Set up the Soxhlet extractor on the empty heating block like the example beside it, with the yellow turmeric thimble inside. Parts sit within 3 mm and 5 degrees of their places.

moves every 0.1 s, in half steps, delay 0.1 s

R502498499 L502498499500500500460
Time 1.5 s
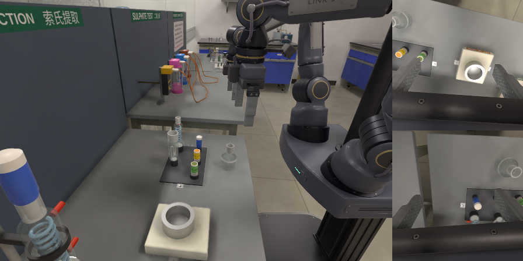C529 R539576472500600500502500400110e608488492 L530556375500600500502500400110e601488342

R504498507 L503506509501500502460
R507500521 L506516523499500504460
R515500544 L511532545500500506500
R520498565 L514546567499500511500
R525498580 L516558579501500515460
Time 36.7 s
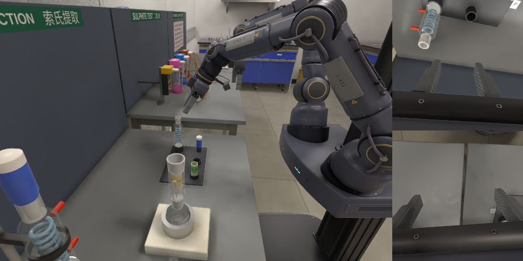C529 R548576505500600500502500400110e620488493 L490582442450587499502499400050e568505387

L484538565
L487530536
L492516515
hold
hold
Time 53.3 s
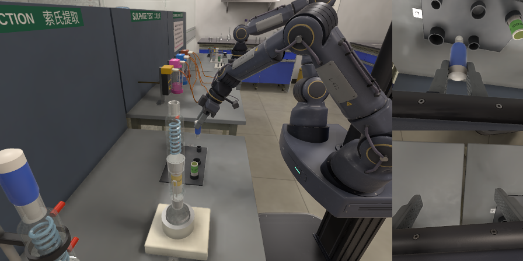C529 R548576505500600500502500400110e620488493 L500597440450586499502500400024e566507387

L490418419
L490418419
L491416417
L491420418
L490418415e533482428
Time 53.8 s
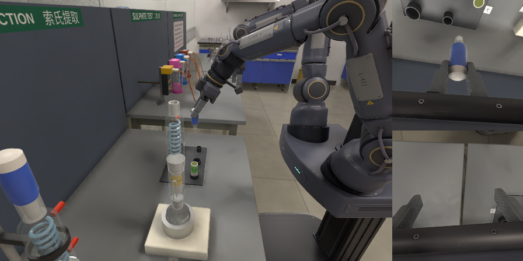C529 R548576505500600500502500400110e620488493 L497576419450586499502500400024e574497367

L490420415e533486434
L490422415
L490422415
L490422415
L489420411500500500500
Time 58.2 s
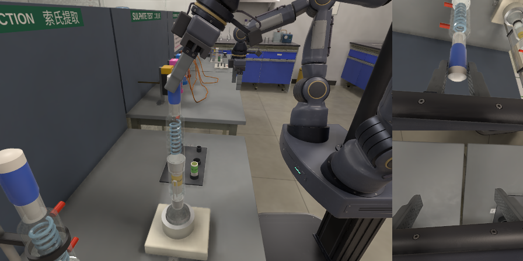C529 R548576505500600500502500400110e620488493 L487532351450587499502500400036e593492337

hold
hold
L504498499
hold
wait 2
L513486500
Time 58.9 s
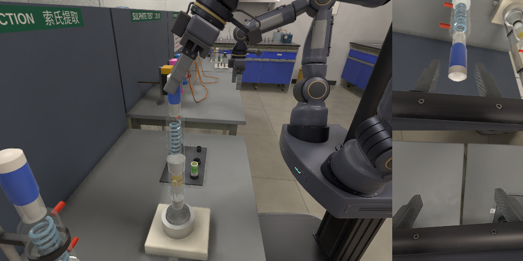C529 R548576505500600500502500400110e620488493 L488531351450587499502500400052e593492337

L528474501
L558464502
L583462502
L597468501
L596482501
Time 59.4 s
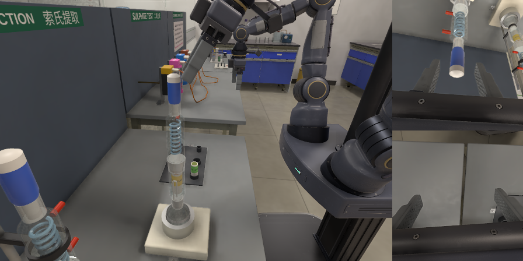C529 R548576505500600500502500400110e620488493 L498525351450587499502500400052e603490336

L577492502
L554496503
L528500501
hold
hold
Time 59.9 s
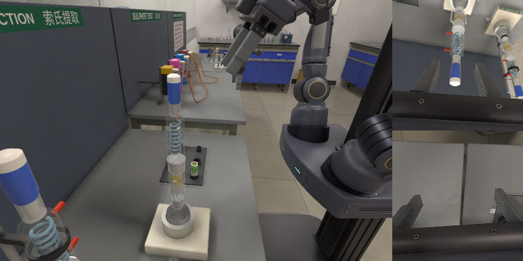C529 R548576505500600500502500400110e620488493 L515523352450586499502500400052e619488335

L502498499
hold
hold
hold
hold
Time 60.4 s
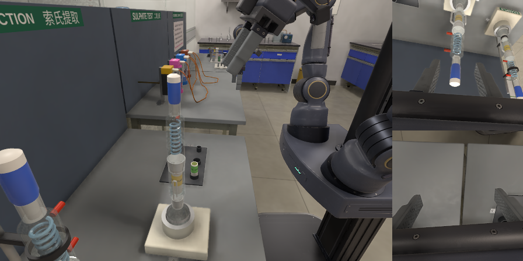C529 R548576505500600500502500400110e620488493 L515523352450587499502500400052e619488335

hold
hold
hold
hold
hold
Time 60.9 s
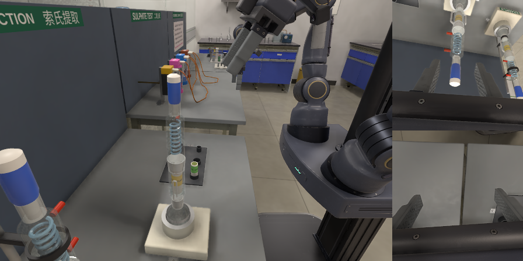C529 R548576505500600500502500400110e620488493 L515523352450587499502500400052e619488335

done
